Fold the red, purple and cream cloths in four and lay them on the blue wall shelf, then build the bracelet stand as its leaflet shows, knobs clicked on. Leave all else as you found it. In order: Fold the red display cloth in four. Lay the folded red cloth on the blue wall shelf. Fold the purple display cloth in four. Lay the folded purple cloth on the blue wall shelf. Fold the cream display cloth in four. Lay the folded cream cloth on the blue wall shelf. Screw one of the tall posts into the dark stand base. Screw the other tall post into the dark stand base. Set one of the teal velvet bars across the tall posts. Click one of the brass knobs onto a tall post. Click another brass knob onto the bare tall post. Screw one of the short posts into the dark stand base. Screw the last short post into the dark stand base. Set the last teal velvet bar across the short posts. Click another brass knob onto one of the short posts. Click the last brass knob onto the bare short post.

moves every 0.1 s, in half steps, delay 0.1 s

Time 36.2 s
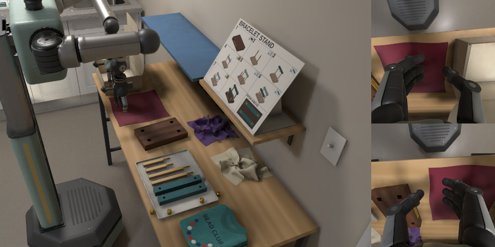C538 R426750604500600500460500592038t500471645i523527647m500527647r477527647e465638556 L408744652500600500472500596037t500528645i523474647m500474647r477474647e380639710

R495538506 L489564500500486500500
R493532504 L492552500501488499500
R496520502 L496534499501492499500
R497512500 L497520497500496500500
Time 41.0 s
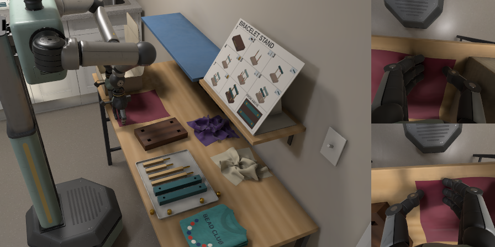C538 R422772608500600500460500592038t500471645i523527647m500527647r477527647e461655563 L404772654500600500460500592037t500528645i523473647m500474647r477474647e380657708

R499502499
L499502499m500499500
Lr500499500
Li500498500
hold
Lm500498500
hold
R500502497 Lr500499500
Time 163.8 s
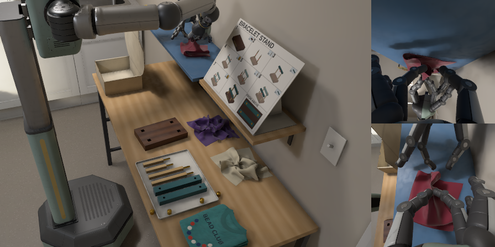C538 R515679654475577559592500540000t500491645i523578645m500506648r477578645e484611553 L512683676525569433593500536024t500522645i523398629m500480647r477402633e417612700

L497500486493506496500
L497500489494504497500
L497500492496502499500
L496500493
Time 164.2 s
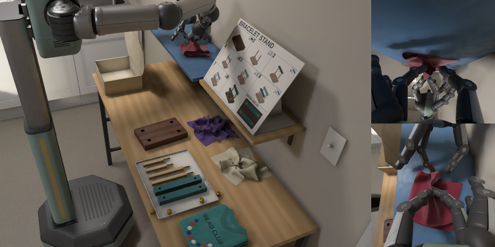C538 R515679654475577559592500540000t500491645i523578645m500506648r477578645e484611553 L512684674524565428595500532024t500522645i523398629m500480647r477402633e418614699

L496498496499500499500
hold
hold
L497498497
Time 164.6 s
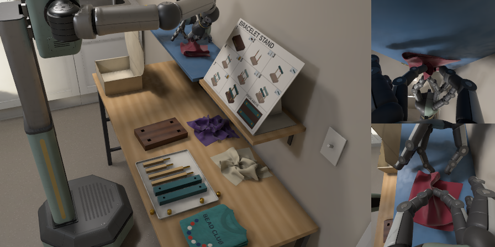C538 R515679654475577559592500540000t500491645i523578645m500506648r477578645e484611553 L512684674524564427595500532024t500522645i523398629m500480647r477402633e418615699

hold
L498500496
L501500496
L504500493
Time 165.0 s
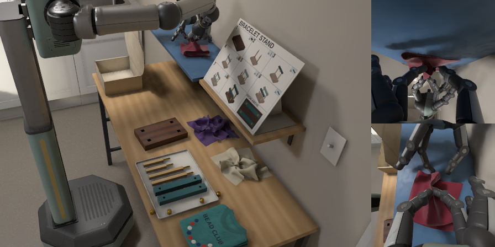C538 R515679654475577559592500540000t500491645i523578645m500506648r477578645e484611553 L512684674525564427595500532024t500522645i523398629m500480647r477402633e418615699

L504500493
L501500493
L500500492
L500500489
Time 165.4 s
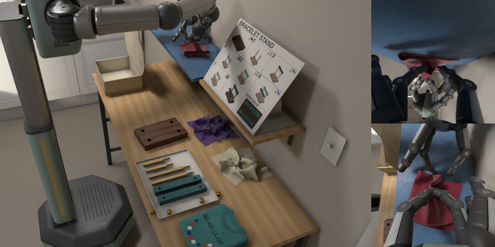C538 R515679654475577559592500540000t500491645i523578645m500506648r477578645e484611553 L514684673524564427595500532024t500522645i523398629m500480647r477402633e420615697

L498500487
L497500489
L497500489
L498500487
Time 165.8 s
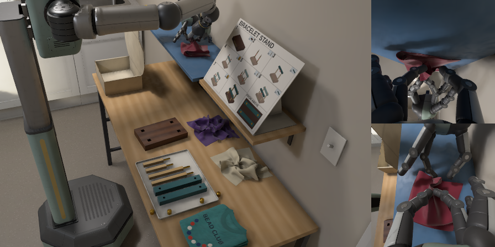C538 R515679654475577559592500540000t500491645i523578645m500506648r477578645e484611553 L514685671524564427595500532024t500522645i523398629m500480647r477402633e421616696

L498498487
L500498489
L500498489
L497500489
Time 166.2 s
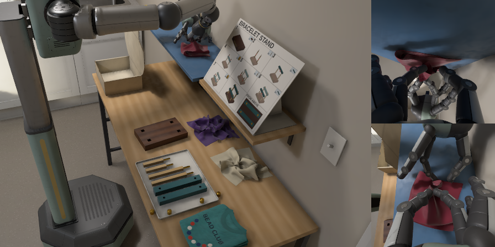C538 R515679654475577559592500540000t500491645i523578645m500506648r477578645e484611553 L515685669524564427595500532024t500522645i523398629m500480647r477402633e421616695

L497500489
L497498489
L497498489
L498498490
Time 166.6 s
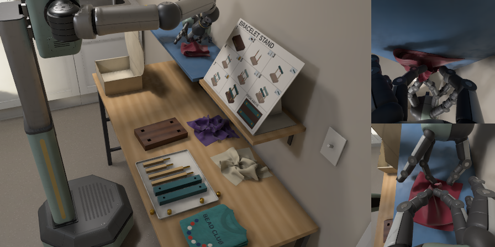C538 R515679654475577559592500540000t500491645i523578645m500506648r477578645e484611553 L516685667524564427595500532024t500522645i523398629m500480647r477402633e421616695

L497500492
hold
L496498496
hold
L496498496
hold
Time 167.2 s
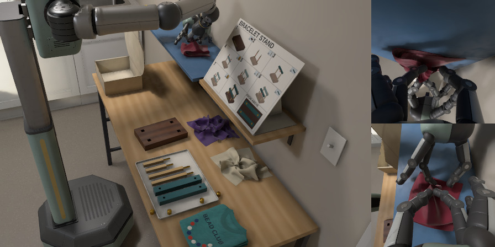C538 R515679654475577559592500540000t500491645i523578645m500506648r477578645e484611553 L516685666524564427595500532024t500522645i523398629m500480647r477402633e422616695

hold
L493498496t500497500m500502500
L490498496t500494500m500505500
L489498495m500505500
L489498495t500494500m500506500
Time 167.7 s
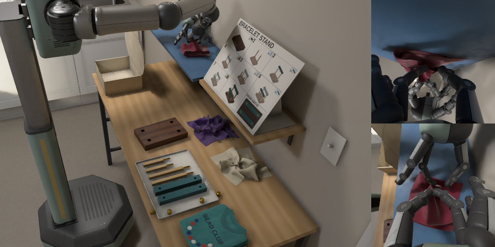C538 R515679654475577559592500540000t500491645i523578645m500506648r477578645e484611553 L515685666524564427595500532018t500519645i523398629m500483647r477402633e421616696

L490498496t500494500m500506500
L490498496t500494500m500506500
L490498496t500494500m500506500
L490498496t500494500m500506500
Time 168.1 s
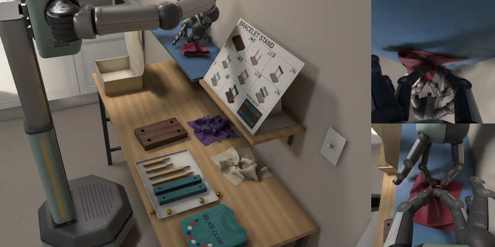C538 R515679654475577559592500540000t500491645i523578645m500506648r477578645e484611553 L514685665525564427595500532005t500512645i523398629m500489647r477402633e419616697

Lt500494500m500506500
Lt500494500m500506500
L496498496t500493499m500507499
Lt500495498m500507497
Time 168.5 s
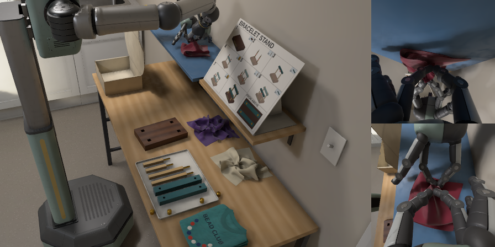C538 R515679654475577559592500540000t500491645i523578645m500506648r477578645e484611553 L513685665525564427595500532000t500507646i523398629m500493648r477402633e419616698

Lt500490495i500503503m500514493r500498498
Lt500487493i500506505m500520489r500501501
Lt500486493i500506505m500521489r500504503
Lt500487494i500506505r500505504
Li500494495r500498498
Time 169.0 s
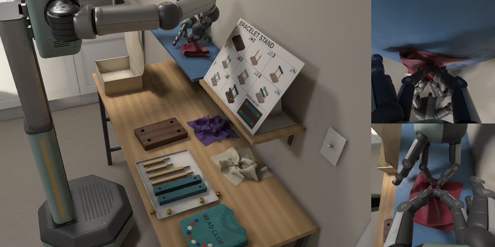C538 R515679654475577559592500540000t500491645i523578645m500506648r477578645e484611553 L513685665524564427595500532000t500506645i523402633m500494648r477404635e419616698

Li500494495r500498498
Li500496497r500498498
Li500497497
Lr500497498
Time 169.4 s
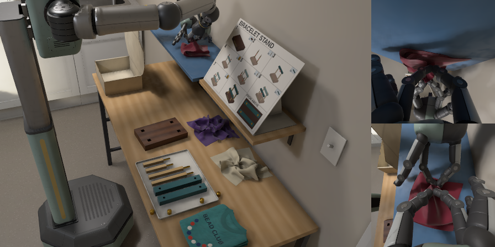C538 R515679654475577559592500540000t500491645i523578645m500506648r477578645e484611553 L513685665524564427595500532000t500506645i523398630m500494648r477407637e419616698

Li500498498r500497498
Li500498498
Lr500498498
Lr500498498
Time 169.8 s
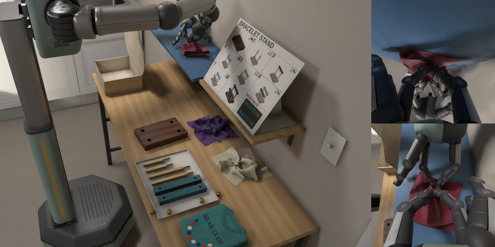C538 R515679654475577559592500540000t500491645i523578645m500506648r477578645e484611553 L513685665524564427595500532000t500506645i523399630m500494648r477405636e419616698

hold
Lr500497498
Lr500497498
hold
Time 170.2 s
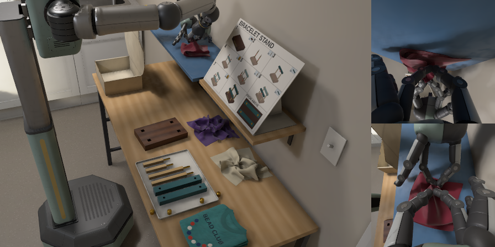C538 R515679654475577559592500540000t500491645i523578645m500506648r477578645e484611553 L513685665524564427595500532000t500506645i523399631m500494648r477407637e419616698

Lt500501500i500497497m500501499r500491493
Lt500504500m500498499
L496496499t500507499m500495498
L496496502t500509499m500492499
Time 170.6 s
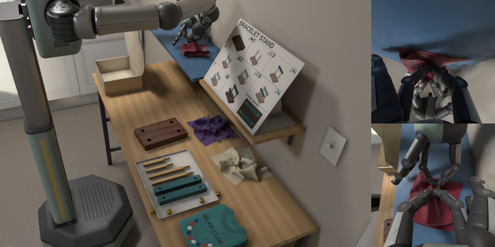C538 R515679654475577559592500540000t500491645i523578645m500506648r477578645e484611553 L513685665524564427595500532000t500508646i523399631m500492648r477401632e419616698

L497496506t500511500m500490500r500497497
L497498509t500512500m500488500
L496498510t500510500m500491500
L496496510r500497497
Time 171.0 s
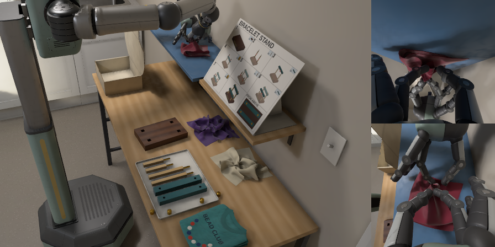C538 R515679654475577559592500540000t500491645i523578645m500506648r477578645e484611553 L514685667525564427595500532018t500518645i523399631m500483647r477399631e419616698

L496496510
L496496510
L496498510
L496498510
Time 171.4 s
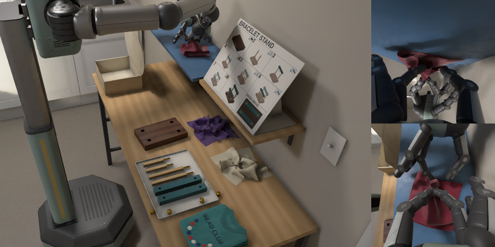C538 R515679654475577559592500540000t500491645i523578645m500506648r477578645e484611553 L514685669524564427595500532029t500524645i523399631m500477647r477400631e419616698

L496498510
L496496510
L496498510
L496498510
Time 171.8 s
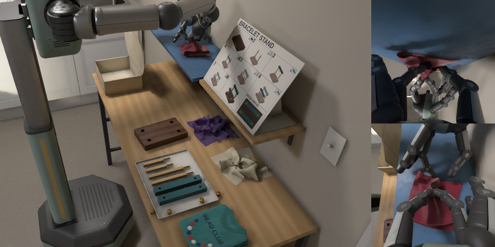C538 R515679654475577559592500540000t500491645i523578645m500506648r477578645e484611553 L514684672525564427595500532030t500524645i523399631m500477647r477400631e420616697

L496498510
L496498510
L495498509
L496498507
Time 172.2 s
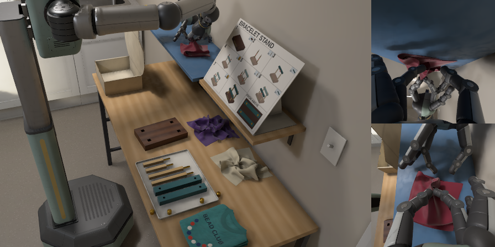C538 R515679654475577559592500540000t500491645i523578645m500506648r477578645e484611553 L514684675524564427595500532030t500524645i523399631m500477647r477400631e421616696

L496498504
L494498503
hold
hold
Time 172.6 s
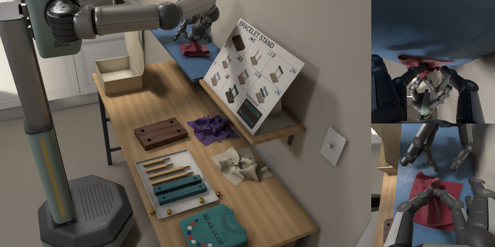C538 R515679654475577559592500540000t500491645i523578645m500506648r477578645e484611553 L514684677524564427595500532030t500524645i523399631m500477647r477400631e422616695

hold
Lt500503500m500497500
R497498497501500501500 Lt500507500m500493500
R497498497504500501500 L496496499t500510500m500490500
R497498497506500503500 L494494500500498500500t500511500m500489500
R496498496509500505500 L494490497t500510500m500491500
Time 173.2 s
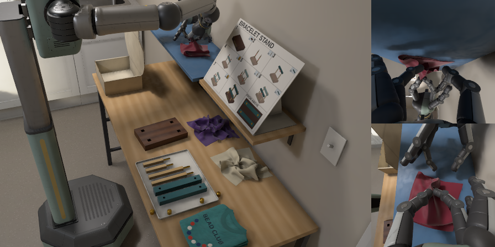C538 R515679654474576560592500540000t500491645i523578645m500506648r477578645e484612552 L514684677524564427595500532041t500530645i523399631m500471647r477400631e422616695

R496498496511500505500 L493490499499498499500m500494500
R497498497513500504500 L494490500499496499500
R497498497511500505500 L494490500
R497496497511500505500 L496488499500498500500
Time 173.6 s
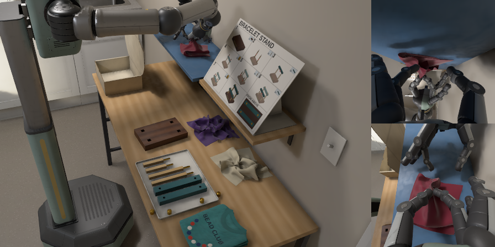C538 R515679654472570565592500540000t500491645i523578645m500506648r477578645e484615549 L514683678526564427594500534058t500539645i523399631m500463647r477400631e420615697

R497496497510500504500 L494490500500496500500
R496498499511500505500 L494490500499496499500
R496496499511500505500 L494490500
R497498497511500505500 L494492500497498500500
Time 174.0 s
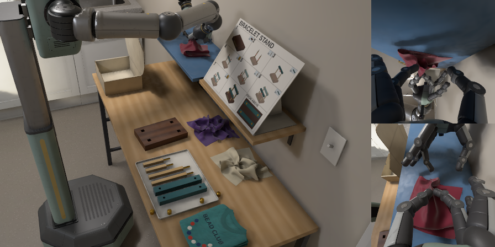C538 R515678654469564571592500540000t500491645i523578645m500506648r477578645e485619546 L514681678528563428593500536059t500539645i523399631m500462647r477400631e418614699

R497498497511500505500 L496490499
R497498497511500505500 L494490500500496500500
R496498499510500504500 L496488499
R496496499511500502500 L494490500499498499500
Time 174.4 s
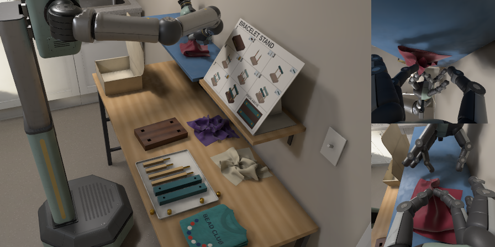C538 R515678654467556576592501540000t500491645i523578645m500506648r477578645e485622544 L514679679529562428593500538059t500539645i523399631m500462647r477400631e417614700

R496496499511500505500 L493492499499498499500
R497500497510500504500 L493494499
R497498497509500503500 L496494499500498500500
R497498497 L496494499
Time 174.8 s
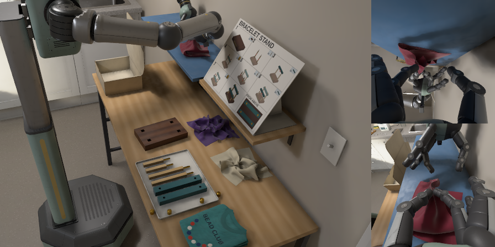C538 R515678655466549580592500540000t500491645i523578645m500506648r477578645e484626542 L513678679531562428592500539059t500539645i523399631m500462647r477400631e416613702

R496498499503500503500
Re500494508
hold
R497496497
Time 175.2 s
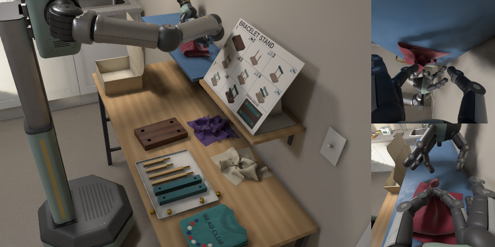C538 R515678655465547581592501540000t500491645i523578645m500506648r477578645e484627541 L513677680531562428592500540059t500539645i523399631m500462647r477400631e415613702

hold
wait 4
R493498496 L493498496 B501500500
R488498492 L487498493 B504500500
R484500491 L483498489 B507500500
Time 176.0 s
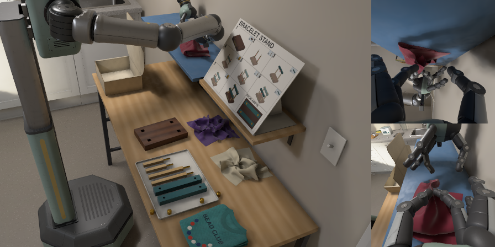C538 R515677654465547581592500540000t500491645i523578645m500506648r477578645e485626540 L513677680531562428592500539059t500539645i523399631m500462647r477400631e415613702

R481500491 L481498488 B510501501
R478500488 L478500488 B512501501
R474500487 L474498487 B513501501
R471500484 L470498485 B514500501
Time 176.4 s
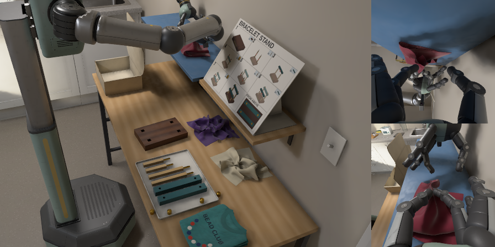C538 R515677654465547581592500540000t500491645i523578645m500506648r477578645e488628538 L513677680532562428592500540059t500539645i523399631m500462647r477400631e414613709

R470496483 L470496483 B515500501
R470496483 L470496483 B515500500
R473500482 L474498484 B514501500
R475500485 L475498485 B512501501
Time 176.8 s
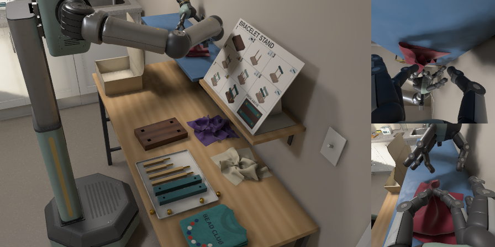C538 R515677654465547581592500540000t500491645i523578645m500506648r477578645e493630534 L513677679532562428592500540059t500539645i523399631m500462647r477400631e413614717

R477498489 L478498488 B510500501
R480498492 L480498492 B508500500
R484496491 L484496491 B507500500
hold
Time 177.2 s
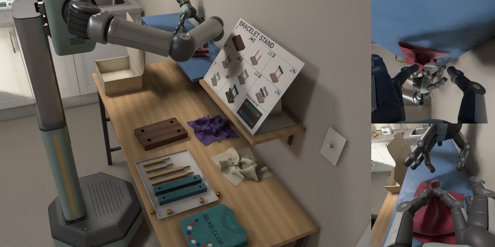C538 R515678654465547581592500540000t500491645i523578645m500506648r477578645e497632531 L513677680532562428592500540059t500539645i523399631m500462647r477400631e412615722

hold
hold
L494498497
hold
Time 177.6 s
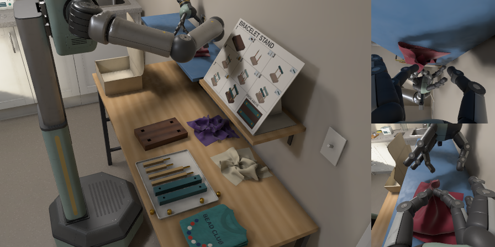C538 R515678654464547581592500540000t500491645i523578645m500506648r477578645e498632531 L513677679532562428592500540059t500539645i523399631m500462647r477400631e413615723

hold
R499500499
hold
hold
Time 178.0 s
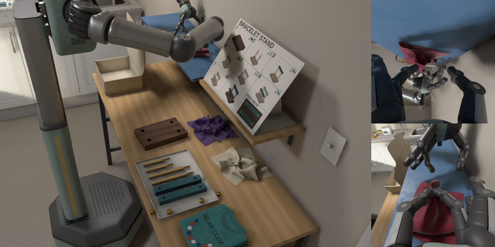C538 R515678654465547581592500540000t500491645i523578645m500506648r477578645e498632531 L513677679532562428592500540059t500539645i523399631m500462647r477400631e413615723

hold
Lt500496500i500498498m500504500r500498498
R499498499500498500500 L497498497500502500500t500493500m500507500
R499498499 L500500497501506501500t500490500m500510500
R499498499499496499500 L501500496503508500500t500498500m500503500
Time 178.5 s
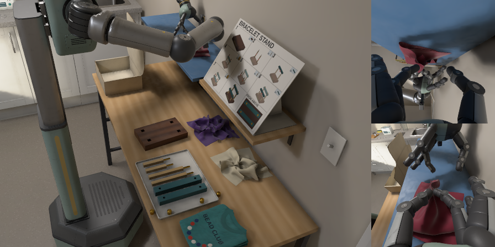C538 R515678654464547581591500540000t500491645i523578645m500506648r477578645e498632531 L513677679531562428592500540054t500537645i523400631m500465647r477400632e413615723

R499498499497494497500 L501500493503508500500t500494499i500499499m500509498r500498499
R499496499497494497500 L501504493503510500500t500497500i500497497m500502500r500497497
R499496499499494499500 L501502493503512500500t500499500i500497497m500501500
R499496499499492499500 L501502493503512500500t500495499i500498498m500506499r500500499
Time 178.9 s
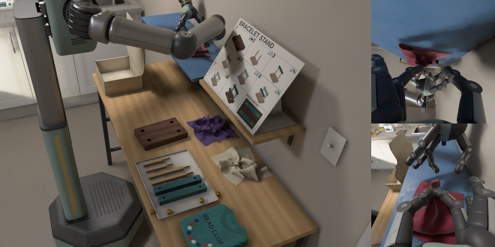C538 R515678654462549579590500544000t500491645i523578645m500506648r477578645e498630534 L514678679526563427594500533040t500531645i523401632m500474646r477400631e417613720

R500496500496492499500 L501502493503512500500t500498500i500497497m500501500r500499499
R499496501496492499500 L501502493503512500500t500498500m500502500
R497498500497494497500 L501502493504512501500t500494499i500498498m500507499r500501501
R497496500499494499500 L501502493504512501500t500499500i500496496m500501500r500499500
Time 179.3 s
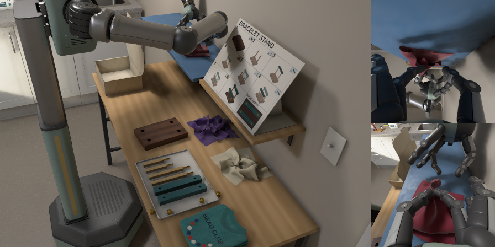C538 R515677654458551575587500549000t500491645i523578645m500506648r477578645e499627538 L515679678519565426597499525035t500528645i523401633m500475646r477398629e423611715

R499496499499494499500 L500502492503512500500i500496496m500498500
R500496497497492497500 L501502493503512500500i500496496m500496501
R499498499497492497500 L500502494503512500500m500497501
R499496501497492497500 L501502493503512500500i500494494
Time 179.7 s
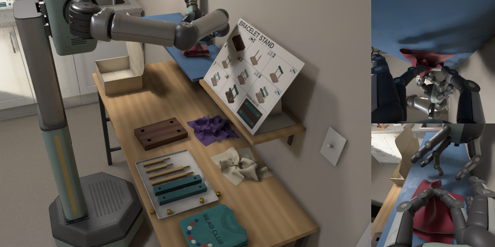C538 R515677655455552572585500553000t500491645i523578645m500506648r477578645e500624541 L515680677512566426599499516033t500527645i523402633m500476646r477397629e429609709

R497498500496494499500 L500502494504512501500
R497496500497494500500 L500502492504512501500
R499498499499492499500 L500502492503512500500i500496496
R499498499497492497500 L500502492501512501500
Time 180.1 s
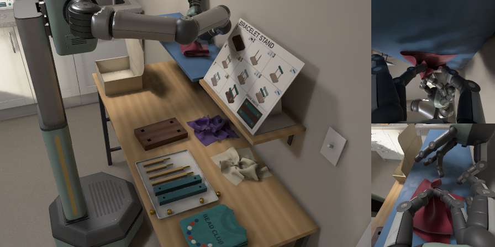C538 R515677655451554569582500558000t500491645i523578645m500506648r477578645e500621546 L516680676505568427600499506034t500527645i523401632m500475647r477397629e435607702

R497496500 L500500494501510501500
R497500500500502500500 L496500502500500500500
hold
Li500496496
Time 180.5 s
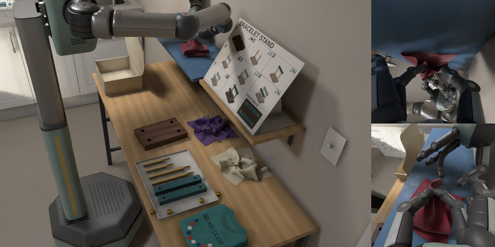C538 R515677655450555567580500560000t500491645i523578645m500506648r477578645e500619548 L516681675503569427600499503034t500527645i523402633m500475647r477397629e437607699

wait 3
Li500496496
hold
hold
L497500497499498501500
L496502496497498500500i500496496
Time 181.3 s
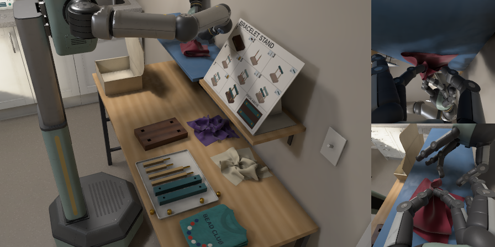C538 R515677655450555567580500560000t500491645i523578645m500506648r477578645e500620548 L516681675502569427600499503034t500527645i523402633m500475647r477397629e437607699

L494504497496496499500
L496504499496494499500
L494506497494494500500
L493506496494494500500i500496496
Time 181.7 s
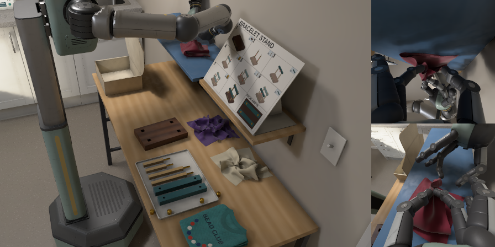C538 R516677655450555567580500560000t500491645i523578645m500506648r477578645e500620548 L516682675505567426600499506034t500527645i523402634m500475647r477397629e436609701

L493506496493494499500
L494504495493494499500
L494504495494496500500
L496502493494498500500
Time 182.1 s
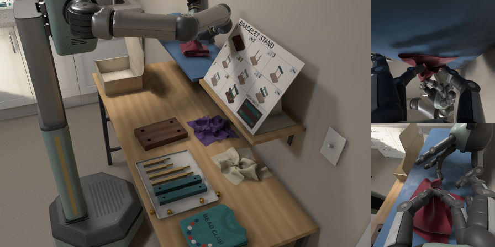C538 R515677655450555567580500560000t500491645i523578645m500506648r477578645e500620548 L516683675508563423599500510034t500527645i523403634m500475647r477397629e434612704

L497500492494500500500i500496496
R497498497 L495500490
L497502489497502500500
L497502489496502499500
